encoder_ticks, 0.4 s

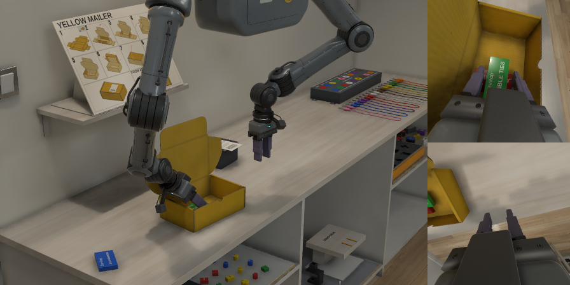R joints -26 44 -47 116 -16 -65 74, 100 -192 137, 0 0 -100, 1 -100 0, 35. L joints -16 30 -39 79 -38 -6 -21, 144 88 53, 0 -70 -72, -100 0 0, 62. Torso joints 668. Base. Camera -1222 1432 969, 65 -68 -35, -73 -69 -1
1751,2553,1518,3369,1869,1307,2889,35,1868,2392,1604,2952,1614,1979,1813,62,668,0,0,2048

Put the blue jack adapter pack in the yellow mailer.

1751,2553,1516,3368,1871,1307,2889,35,1786,2479,1655,3133,1615,1919,1908,80,668,0,0,2048
